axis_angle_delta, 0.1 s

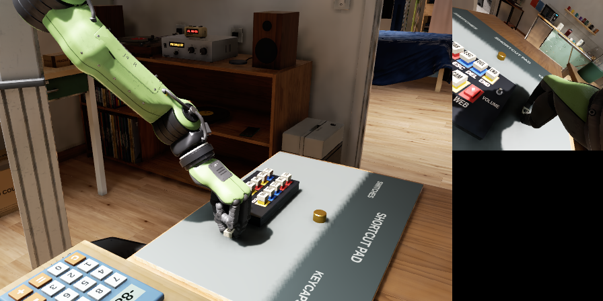R 204 -588 25, 0 -1 -100, 53 -85 1, 5, tips 15 32 125, 15 60 126, 6 44 71, -10 40 62. Base. Camera -91 -1170 445, 41 83 -37, 90 -44 0

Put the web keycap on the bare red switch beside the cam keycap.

position: 0.2 0.0 2.0; rotation: -0.71 0.71 0.00 1.6; gripper: 0.0; thumb: 0.1 0.9 -0.2; index: 0.1 -0.8 -0.2; middle: 0.0 0.0 -0.3; ring: 0.0 0.0 -0.3
base: 0.0 0.0 0.0
